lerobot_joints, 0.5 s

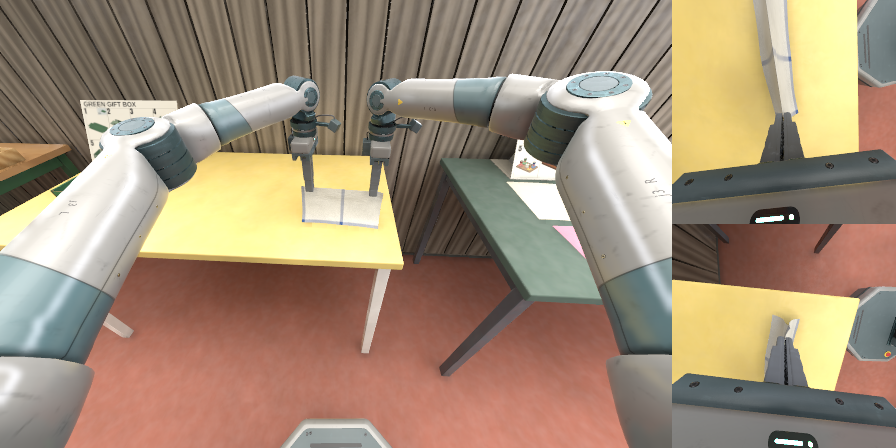R joints 108 18 -109 70 -69 84 -36, 725 -117 122, 0 0 -100, -99 11 0, 2. L joints 98 13 -89 59 95 -96 -50, 750 82 123, 0 0 -100, -99 12 0, 2. Torso joints 555. Base. Head 0 41. Camera 141 0 507, 75 0 -66, 0 -100 0
{"right_j1.pos": 107.9, "right_j2.pos": 18.3, "right_j3.pos": -108.9, "right_j4.pos": 69.6, "right_j5.pos": -69.4, "right_j6.pos": 83.9, "right_j7.pos": -36.0, "right_grip.pos": 1, "left_j1.pos": 97.7, "left_j2.pos": 12.9, "left_j3.pos": -89.0, "left_j4.pos": 59.2, "left_j5.pos": 95.0, "left_j6.pos": -95.8, "left_j7.pos": -50.0, "left_grip.pos": 2, "t1.pos": 554.6, "forward.pos": 0.0, "left.pos": 0.0, "turn_left.pos": 0.0, "pan.pos": -0.1, "tilt.pos": 41.4}

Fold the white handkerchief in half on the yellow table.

{"right_j1.pos": 108.9, "right_j2.pos": 17.8, "right_j3.pos": -108.2, "right_j4.pos": 68.3, "right_j5.pos": -68.8, "right_j6.pos": 85.5, "right_j7.pos": -36.6, "right_grip.pos": 0, "left_j1.pos": 98.8, "left_j2.pos": 12.4, "left_j3.pos": -88.4, "left_j4.pos": 58.1, "left_j5.pos": 95.4, "left_j6.pos": -97.2, "left_j7.pos": -50.6, "left_grip.pos": 2, "t1.pos": 554.6, "forward.pos": -0.2, "left.pos": -0.2, "turn_left.pos": 0.0, "pan.pos": -0.3, "tilt.pos": 41.4}
